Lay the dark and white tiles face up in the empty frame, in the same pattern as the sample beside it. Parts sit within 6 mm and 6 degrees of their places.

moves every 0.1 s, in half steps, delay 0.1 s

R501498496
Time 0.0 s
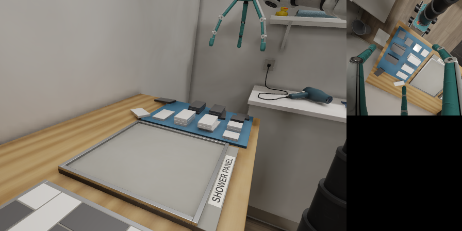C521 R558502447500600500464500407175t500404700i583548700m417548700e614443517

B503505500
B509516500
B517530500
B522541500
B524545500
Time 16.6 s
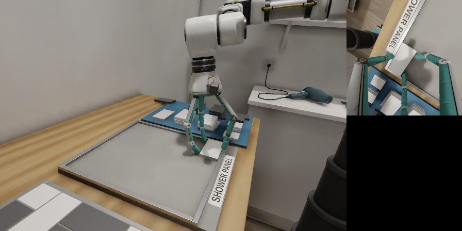C521 R531566382519598493409521537064t500461699i534519699m467519700e559472466

R520450511501440504500t500500501i501501500m498501500
R523458514501426504500t500498501i504502501e497460501
R524472516501418504500e498468499
R525482519501414504500
R525490519500414506500
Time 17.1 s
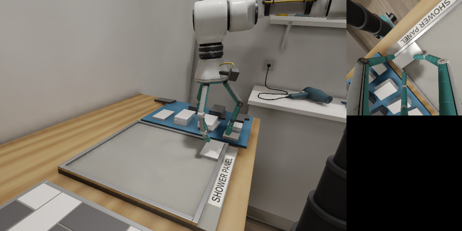C521 R534558386518598501402518496064t500462700i533519699m467519699e559466466

R525496519498412506500
R527498519498412506500
R527498519499412504500
R527498519499412504500
R527498521497412503500e512486521
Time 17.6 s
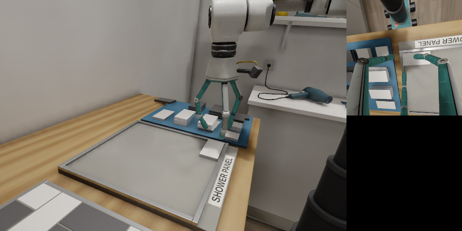C521 R539558390511599508420514442064t500462700i533519699m467519699e560464468

R527498521495412503500e516482528
R527498521495412503500e518486529
R527498521495412503500e521486534
R527498521495412503500
R527498521496412501500
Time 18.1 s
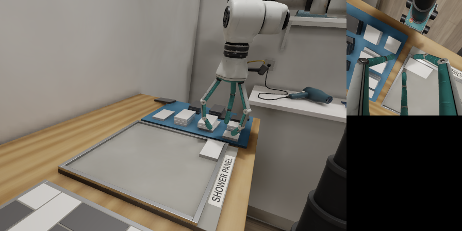C521 R543558395503599510465510407064t500462700i533519699m467519699e563461474

R526498523494414500500
R526498523494414498500
R526498523494412498500
R527498521494412498500e531482540
R524498523496412499500e531482540
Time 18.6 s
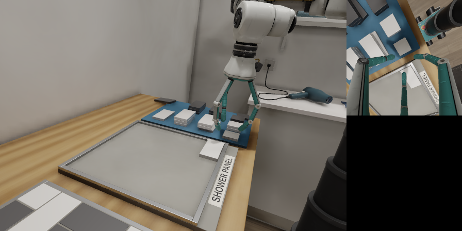C521 R548558399499600506523506403064t500462700i533519699m467519699e569459481

R524498523496412499500e532480538
R524500523497412497500
R523502520497416497500
R521502519497420495500
R518504516497432495500
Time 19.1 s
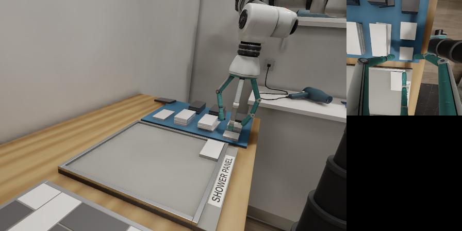C521 R552558404498600502572503431064t500462700i533519699m467519699e574456487

R515502513497444497500
R512502508499460497500
R509500505499472497500
hold
hold
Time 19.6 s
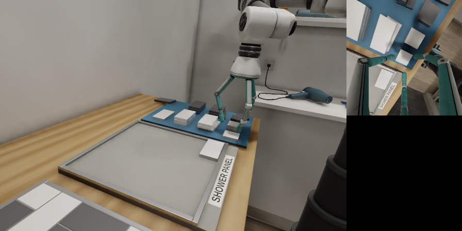C521 R555559406500600500590500457064t500462700i533519699m467519699e576455489

hold
hold
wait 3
R501506496501500503500
R501514496
R501528496
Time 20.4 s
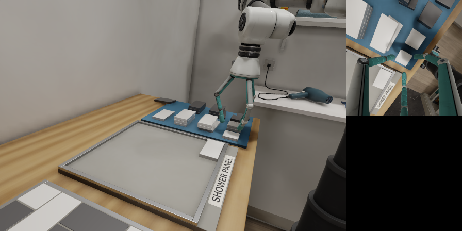C521 R555560406500600500591500459064t500462700i533519699m467519699e576456489

R499540496
R501548498
R501548498
R501538498
R501528496
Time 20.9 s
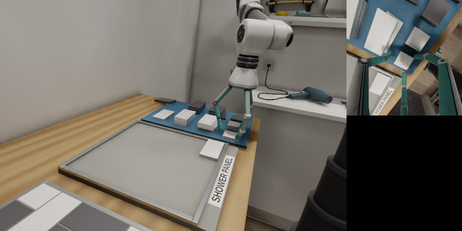C521 R555568406500600500591500459064t500462700i533519699m467519699e575462488

hold
hold
R501502498
Rt500503500i498499500m502499500
Rt500505500i496498500m504498500
Rt500505500
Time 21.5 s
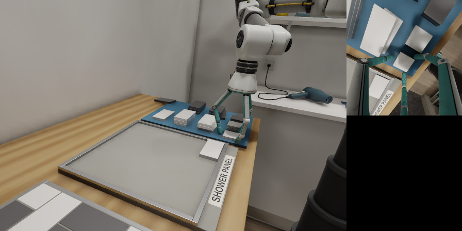C521 R555570406500600500591500459063t500463700i534519699m467519699e575463488

Rt500505500
Ri496498501m504498501
hold
Ri496498500m503498500
Rt500503499i497499499
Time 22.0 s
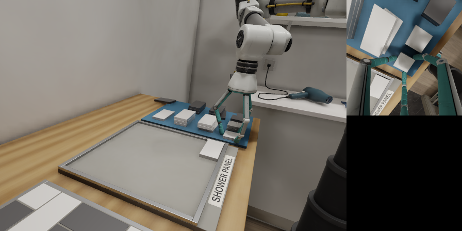C521 R555570406500600500591500459054t500469700i531517700m471517700e575463488

Rt500507498i492496498m507496498
Ri493496499
Rt500505499i493496499
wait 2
R501488498t500502500i497498500m503498500
R501472498t500499500i500500501m500500501
R501452498i501501500m499501500
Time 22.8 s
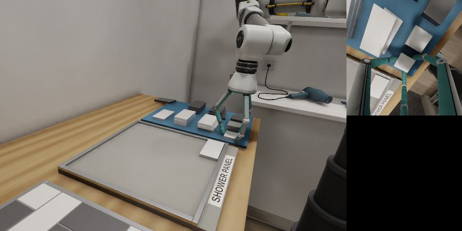C521 R555569406500600500591500459052t500471699i530517699m471517699e575463488

R503438497t500498500i501501500m499501500
R503438497t500497500i502501499m498501499
R503446499t500492500i504502500m496502500e510454507
R501460498i502501500m497501500e508466507
R501474498
